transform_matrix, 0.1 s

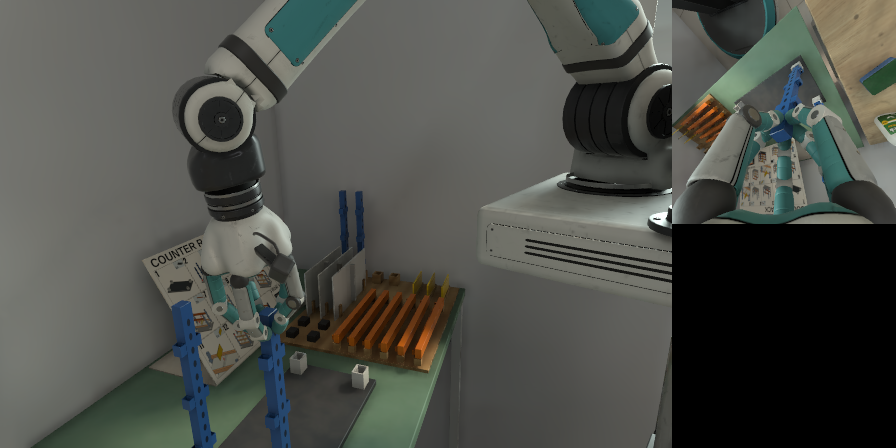R 310 455 1120, 5 -18 -98, 93 37 -2, 12, tips 0 -14 146, 15 -5 146, 8 11 145, -7 11 145, -15 -5 146. Base. Camera -92 719 1368, 69 -67 -26, -71 -71 -5
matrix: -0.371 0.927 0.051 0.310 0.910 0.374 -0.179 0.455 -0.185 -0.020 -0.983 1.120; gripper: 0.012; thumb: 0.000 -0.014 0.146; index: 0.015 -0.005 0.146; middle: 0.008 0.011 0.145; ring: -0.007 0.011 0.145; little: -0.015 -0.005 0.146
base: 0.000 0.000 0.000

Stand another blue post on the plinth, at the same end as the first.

matrix: -0.371 0.927 0.051 0.310 0.910 0.374 -0.180 0.456 -0.186 -0.020 -0.982 1.115; gripper: 0.000; thumb: 0.000 0.007 0.132; index: -0.012 0.002 0.127; middle: 0.008 -0.010 0.134; ring: -0.008 -0.009 0.135; little: 0.012 0.002 0.126
